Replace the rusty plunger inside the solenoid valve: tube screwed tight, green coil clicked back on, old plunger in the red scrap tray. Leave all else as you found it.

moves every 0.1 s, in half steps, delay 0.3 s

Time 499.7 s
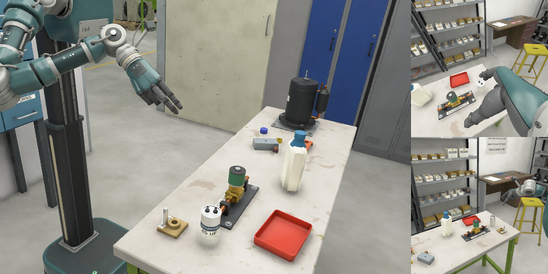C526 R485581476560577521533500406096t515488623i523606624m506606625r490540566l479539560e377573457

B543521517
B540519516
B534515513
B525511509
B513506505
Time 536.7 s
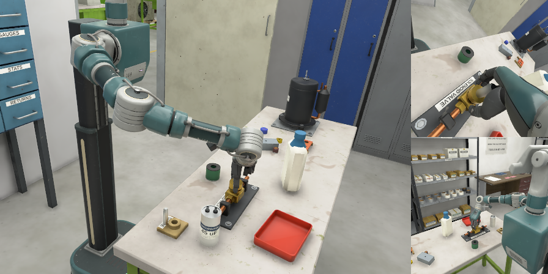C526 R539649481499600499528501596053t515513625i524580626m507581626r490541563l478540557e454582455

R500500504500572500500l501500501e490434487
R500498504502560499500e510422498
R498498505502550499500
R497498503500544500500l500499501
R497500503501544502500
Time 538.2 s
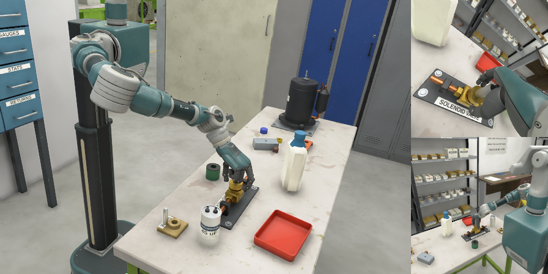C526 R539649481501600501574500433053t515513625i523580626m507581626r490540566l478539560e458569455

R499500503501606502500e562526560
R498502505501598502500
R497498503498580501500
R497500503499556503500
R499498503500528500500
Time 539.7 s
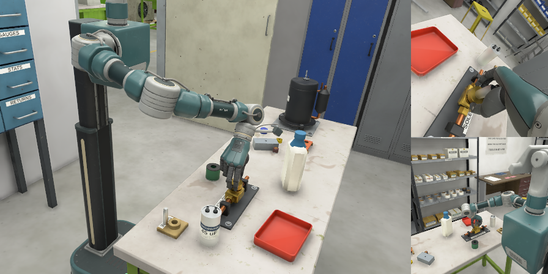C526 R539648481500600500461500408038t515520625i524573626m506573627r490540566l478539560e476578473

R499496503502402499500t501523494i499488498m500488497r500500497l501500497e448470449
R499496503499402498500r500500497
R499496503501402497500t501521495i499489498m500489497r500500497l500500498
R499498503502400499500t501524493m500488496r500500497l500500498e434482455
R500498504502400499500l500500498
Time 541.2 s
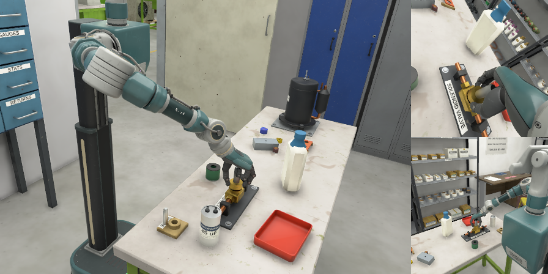C526 R539648481500600500596500529036t515521624i524572625m506572625r490542556l478541551e449558450

R500496504500452500500e488584499
R500496504500438500500e502594510
R498496501500420500500t499520495i499492498
R499496503499408498500t499517496i499492498
R499496503499402498500
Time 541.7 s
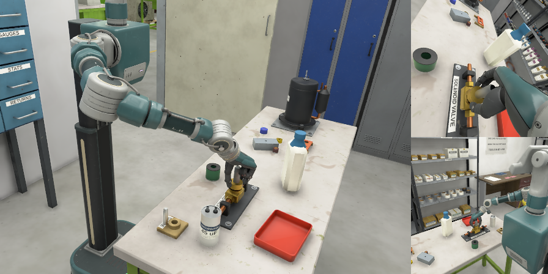C526 R539648481499600500572500570036t516521624i524572626m506572625r490543556l478541551e447576450

R499494503500400500500t499519495i499491498m500491497
R499494503498400501500t499521495i498489498m500490497e596500575
R499494503498400501500t500524493i498488497m500489496
R499494503498398501500t500524494e596486601
R497492503498410501500
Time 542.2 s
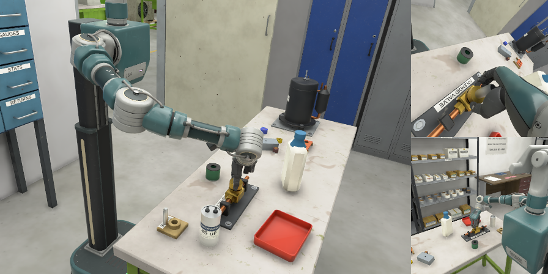C526 R539648481500600501499499600036t516521624i524572625m506572625r490543556l478541551e461583460

R499492503497428499500
R497492503497454499500
R497492503496480500500
hold
hold
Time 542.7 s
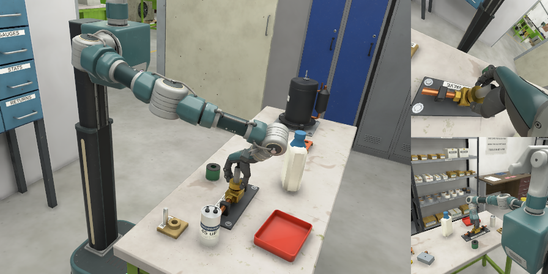C526 R539648481500600502429499570036t516521624i524572625m505572625r490543556l478541551e482581480

Rt499517496i499492498m501492498
R497494503498502501500t500505499i500498499m500498499
R497496503500504500500t500499500i500501500m500501500
R496496502500512500500t500498500i500501500
R496498502498538501500t500498500i499501500m500501500
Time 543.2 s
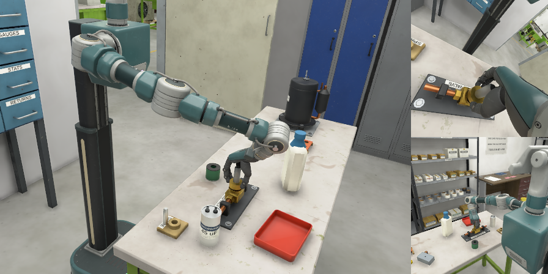C526 R539648481500600500426500567037t516521624i524573625m506573626r490543556l478541551e483581483

R495500504497566499500t500498500i499502500m500502500e457500438
R495502502499588498500t500494500i500505500m500506500r500499502l500499501
R496502500500600500500t500493500i500505500r500498504l500499504
R496500502500604500500t499495500r500497505l500499503e410500418
R497500503499604498500t499499500r500499506l501499505
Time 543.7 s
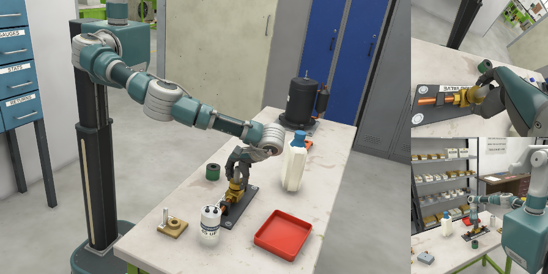C526 R539648482500600499454501589043t516518624i523576625m506575626r490543556l478541551e478581476

R497498503501606497500
R497500503501604497500m501501500r500500504l500500503e420480449
R499500503501590497500l500500502e447462465
R500500504499574498500r500500502
R500500504500566500500r500500501l501500501
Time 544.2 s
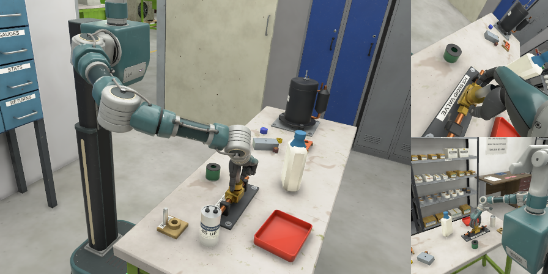C526 R539648481499600500548501588052t515513624i523580625m506580626r490541563l479540557e454581454

R497498503502560499500l501500501e492454493
R497498503502552499500
R497498503500548500500e511456504
R498500505500548500500
R498498505500554500500
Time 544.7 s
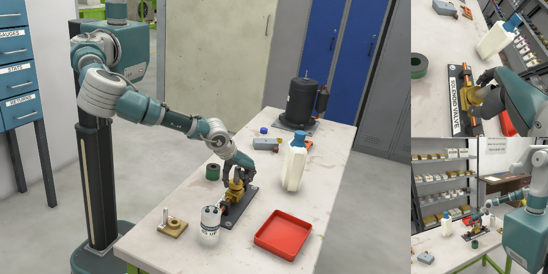C526 R539648481500600500593500536052t515513624i523580625m507581626r490540566l479540559e445566448

R497500503501562502500
R501498502500566500500e514522507
R501498502498576501500
R502498504498590501500
R502498504498602501500e556524532
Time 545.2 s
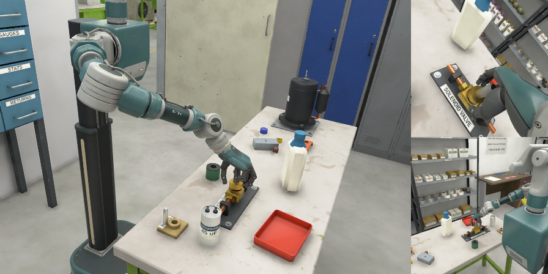C526 R538648481500600501599501490052t515513624i523580625m507581626r490540566l479540559e446565449

R499500503498604501500
R499500503498604501500e571520549
R499502503498606501500
R499500503498606501500e563528557
R497500503501604502500
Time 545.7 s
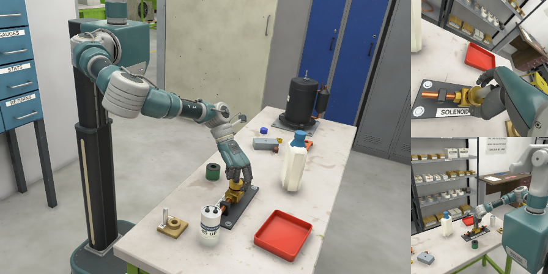C526 R539648481500600500555500417052t515513624i523580625m507581626r490540566l479540559e458572455

R497500503501594502500
R497500503499574503500e536520545
R497500503498548501500
R499498503500520500500
hold
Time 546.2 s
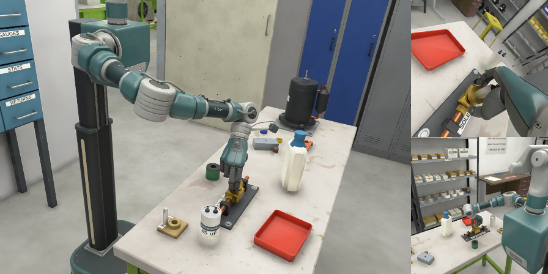C526 R539648481500600500461500408052t515513624i523580625m507581626r490540566l479540559e475580472

R499498503
hold
Rt500506500i500495500m500494500
R499498503t500511500i500489500m500488500
R499498503500490500500t500501500i500498500m500497500
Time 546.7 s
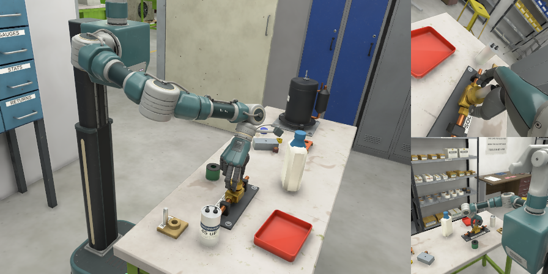C526 R539648481500600500453500412052t515513624i523580625m507581626r490540566l479540559e476581473

R499498503500476500500t500507499i500497500m500497499r500500499
R499498503500454500500t501516497i499494499m499494498r500500497l500500498
R499498503500430500500t502525493i499488497m499488496e469476461
R499496503500412500500t501520495i499490498m500491497r500500497l501500497
R498496501500404500500t500516497r500500497
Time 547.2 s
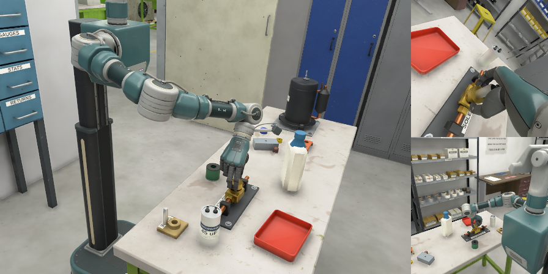C526 R539648481500600500465500406039t515520624i523574625m507574625r490540565l479540559e476580472

R501496502502400499500m500492498l501500498e440472446
R499498503502400499500t501519495i499490498m500491497r500500497l500500498
R499498503501402497500t502522494i499489498m500490497l500500498e432476452
R497498503501402497500t502524494i499488498m500489497r500501497l500500498
R498496505502400499500l500501498
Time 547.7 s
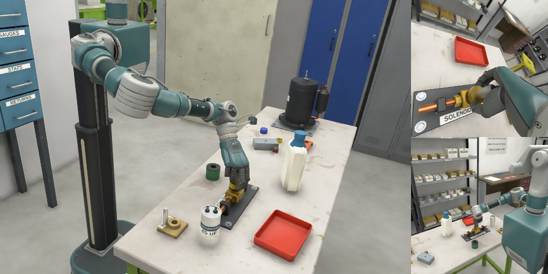C526 R539648481499600500556500417037t515521624i523573625m506573625r490540561l479540555e460572457

R499498503502400499500r500501498l500501498e456468476
R499498503502414499500m500488496
R500498504502436499500t503523494r499501499l500501499
R500498504502450499500
R499498503499456498500e511474506
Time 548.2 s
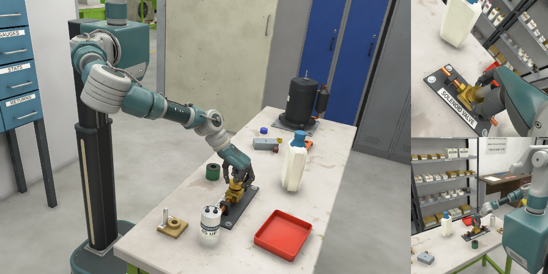C526 R539648481499600500599500487036t514522624i524573626m506573625r490541557l479541552e448566449

R501498502499458498500r500501499
R502498504499456498500e490538493
R500498504500452500500t503522494i499489497m499490497r500501499e481574491
R499496503500450500500t503525493i499489497m499490497e480576496
R499496503500448500500e495570504
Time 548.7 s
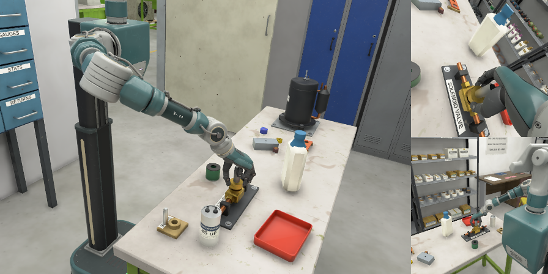C526 R539648481500600500595500532036t515521624i524572626m507572625r490542556l478542551e448560450

R499498503500436500500m500490497e511570515
R499498503500420500500
R499496503500408500500
R499496503500402500500
R497496503500400500500
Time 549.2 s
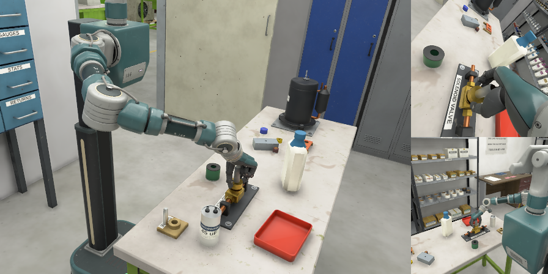C526 R539648481499600500565500576036t516522624i524573625m506572625r490543556l478542551e446578450

R497496503500398500500e598496576
R497494503498398501500
R499494503498400501500
R497494503498412501500
R497494503496430502500
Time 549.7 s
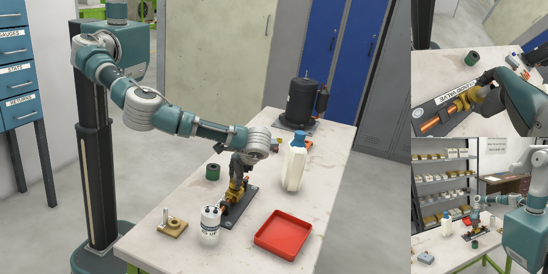C526 R539648481500600501469499595036t516522624i524573625m506572625r490543556l478542551e472583468

R496494502496458502500
R496494500496484502500
Rt500523494
Rt500516496i498491498m500493498
hold
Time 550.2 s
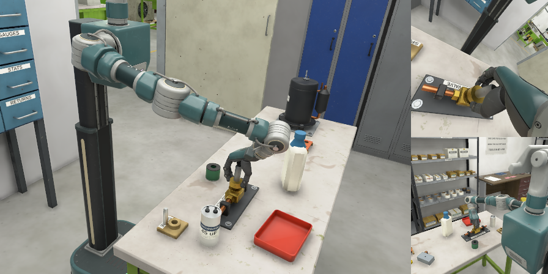C526 R539647482500600502426499567036t516522624i524573625m506572625r490543556l478542551e483582483

hold
R495490504499506498500e498490490
R495482504499514498500
R495466502500526500500t501518496
R495454504500534500500t500517496
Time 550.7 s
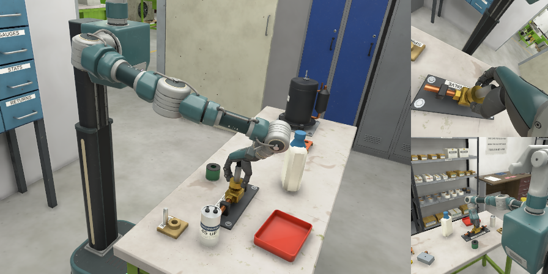C526 R539647482500600500427499568036t515521624i523573625m506572625r490543556l478542551e483581483

R495448504500536500500t501519495i499490498m500492497
R493450503500536500500t501522494i499489497m500491497
R480466509500536500500t502524494i499487498m500489497e452484447
R463482515500536500500
R449494519500536500500
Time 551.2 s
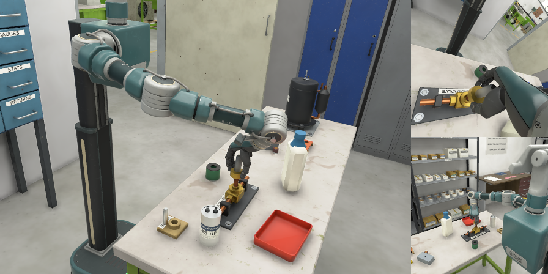C526 R538637482500600500447500585036t515522624i523573625m506572625r490543556l478542551e477577473

R444500521500538500500i498487497
R442504522500538500500
R442504522502536499500e425500455
R446506520502536499500e428494462
R451512518500536500500e427500469
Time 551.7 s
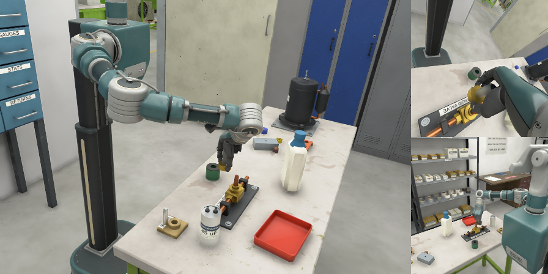C526 R527634485500600500479500598036t515522624i524573626m506572625r490543556l478542551e459575456

R459522516500536500500e437508478
R469532514500536500500e449508484
R480544509502536499500
R487554506502536499500
R495560504500536500500
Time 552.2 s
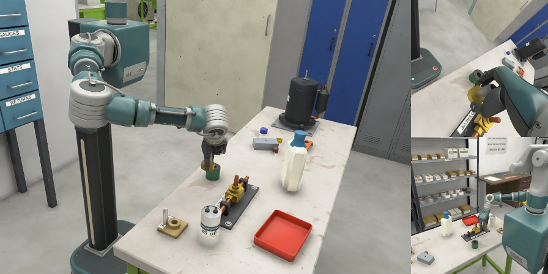C526 R514638489500600500514500599036t515522624i524573626m506572625r490543556l478542551e439575446

R497562503500536500500
R499560503500534500500
R499556503500530500500
R499546503499524498500e496510502
R499534503499516498500
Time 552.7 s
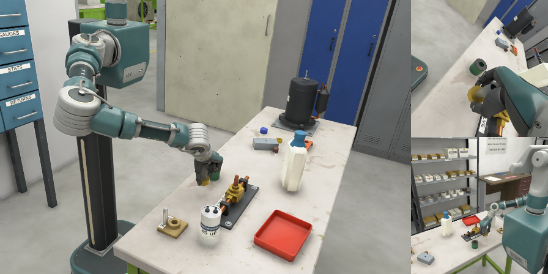C526 R512655490500600501546500589036t515522624i524573626m506572625r490543556l478542551e431580445

R497524503
R497516503
R499506503
hold
hold
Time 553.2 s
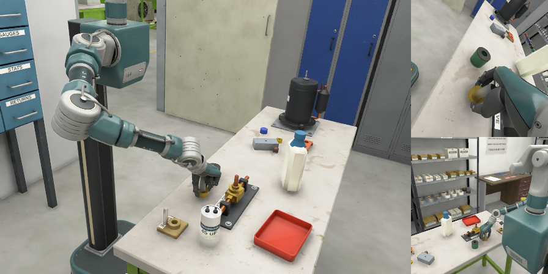C526 R512666490500600501560499580036t515522624i524573626m506572625r490543556l478542551e430584446

Rt501512498i499493499m500495499
Rt501500500i500499500m500499500
Rt500499500i500501500m500501500
Rt500499500i500502500m500502500
R499498503t500499500i500502500m500502500
R499496503t500498500i500503500m500503500
R499490503500504500500t500492500i500507500m500508500r500500503l500499502
R499482503500508500500r500499504l500498505
R499466503500516500500t500495500r500498507l500499504
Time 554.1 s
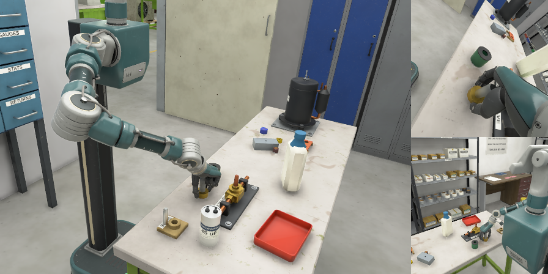C526 R513666490500600501560499580042t515519625i524576626m506575626r490543556l478542551e430584446

R499450503500522500500
R499436503498530501500r500501503l501500502
R499428503498536501500r500500502
R500426504500538500500r500500502l500500502e476458491
R500430504500538500500l500500502
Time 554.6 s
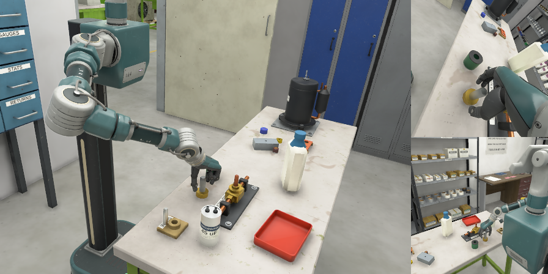C526 R512657490500600500570500571055t515512625i524582626m506582626r490541563l478540556e427580444

R505438502501538502500r500499501
R509448500501538502500r500499501
R518462496500538500500
R526474495500538500500l501499501
R532486494500538500500
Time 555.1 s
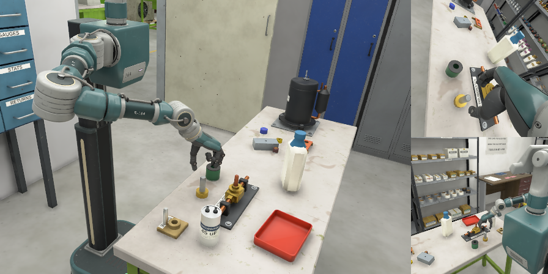C526 R513639490500600500591500542056t515511625i524582626m506582626r490540565l478540559e421570442

R536492492500538500500
R540496491500538500500
R541498488500538500500
R539500489500538500500e542500510
R539500489500538500500
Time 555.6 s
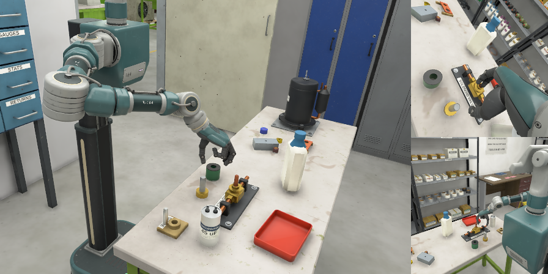C526 R522633487500600500600500507056t515511625i524582626m506582626r490540566l479539560e426570443

R540500491498538501500
R540500491498538501500
R538502492499534498500
R532506492499530498500
R518510496498520501500
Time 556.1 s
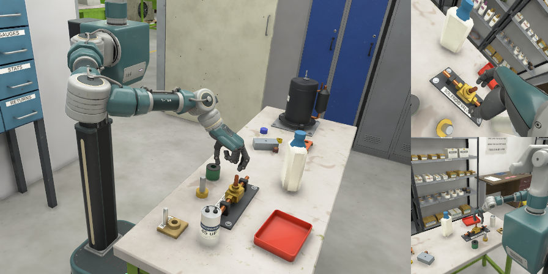C526 R533634483500600500596500471056t515511625i524582626m506582626r490540566l479539560e438572446

R506510499
R501508502500502500500
R499502503
hold
hold
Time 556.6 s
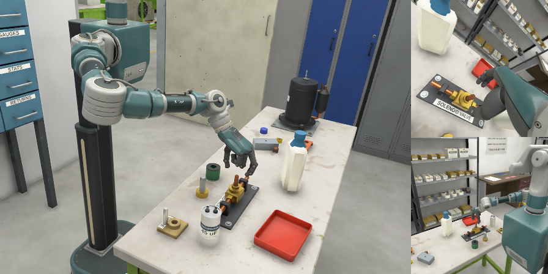C526 R539636481500600500589500454056t515511625i524582626m506582626r490540566l479539560e446574449

R499506503t500503500i500497500m500497500
R499516503t500505500i500495500m500495500
R499522503m500495500
R499522503t500504500i500494500m500494500
R499520503t500504500i500494500m500494500
R497516503t500504500i500494500m500494500
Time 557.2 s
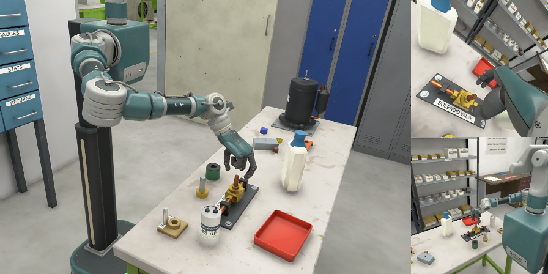C526 R539638481500600500589500454049t515515625i524578626m506579626r490540566l479539560e446575449

Rt500504500i500493500m500494500
Rt500504500i500493500m501494500
Rt500505500i500493500m501494500
Rt500505500i500493500m500494500
Rt500505500i500493500m500494500
